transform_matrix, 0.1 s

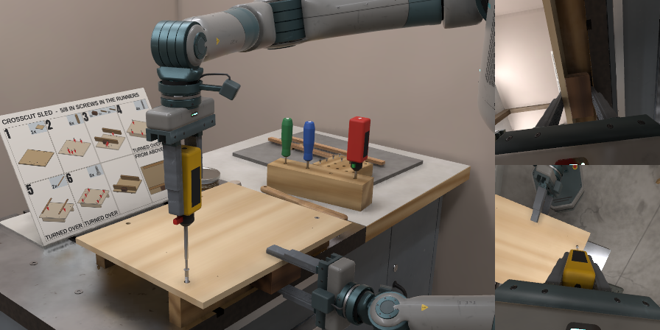R 595 112 221, -2 1 -100, 30 95 0, 42. L 464 -28 42, 85 -53 0, 0 0 -100, 60. Base. Camera 310 1064 624, 18 -93 -32, -98 -19 1
right matrix: -0.953 0.304 -0.020 0.595 0.304 0.953 0.009 0.112 0.021 0.002 -1.000 0.221; gripper: 0.042
left matrix: -0.528 0.000 0.849 0.464 -0.849 -0.001 -0.528 -0.028 0.001 -1.000 0.001 0.042; gripper: 0.060
base: 0.000 0.000 0.000

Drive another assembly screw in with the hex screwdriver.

right matrix: -0.950 0.311 -0.023 0.596 0.310 0.951 0.008 0.111 0.025 0.001 -1.000 0.213; gripper: 0.032
left matrix: -0.528 -0.001 0.849 0.464 -0.849 0.001 -0.528 -0.028 0.000 -1.000 -0.001 0.043; gripper: 0.020
